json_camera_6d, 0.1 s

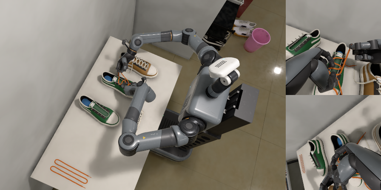R -139 -141 1395, -15 96 -22, -59 9 80, 0, tips 16 40 109, 24 50 110, 6 45 63, -14 43 56. L -87 -74 1435, -7 -42 90, 97 -22 -3, 3, tips 17 -32 108, 25 -61 109, 6 -44 74, -13 -40 66. Base. Camera 1452, 11 -34 -93
{"right": {"position": [-0.139, -0.141, 1.395], "rotation": [-0.795, -0.247, -0.555, -0.589, 0.091, 0.803], "gripper": 0.000, "thumb": [0.016, 0.040, 0.109], "index": [0.024, 0.050, 0.110], "middle": [0.006, 0.045, 0.063], "ring": [-0.014, 0.043, 0.056]}, "left": {"position": [-0.087, -0.074, 1.435], "rotation": [-0.217, -0.878, -0.426, 0.974, -0.224, -0.034], "gripper": 0.003, "thumb": [0.017, -0.032, 0.108], "index": [0.025, -0.061, 0.109], "middle": [0.006, -0.044, 0.074], "ring": [-0.013, -0.040, 0.066]}, "base": [0.000, 0.000, 0.000]}

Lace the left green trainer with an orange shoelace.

{"right": {"position": [-0.139, -0.141, 1.395], "rotation": [-0.795, -0.247, -0.554, -0.589, 0.092, 0.803], "gripper": 0.000, "thumb": [0.018, 0.046, 0.105], "index": [0.024, 0.044, 0.106], "middle": [0.006, 0.045, 0.064], "ring": [-0.013, 0.043, 0.056]}, "left": {"position": [-0.093, -0.081, 1.432], "rotation": [-0.384, -0.749, -0.540, 0.918, -0.372, -0.137], "gripper": 0.005, "thumb": [0.017, -0.031, 0.108], "index": [0.025, -0.062, 0.109], "middle": [0.006, -0.044, 0.075], "ring": [-0.013, -0.040, 0.066]}, "base": [0.000, 0.000, 0.000]}
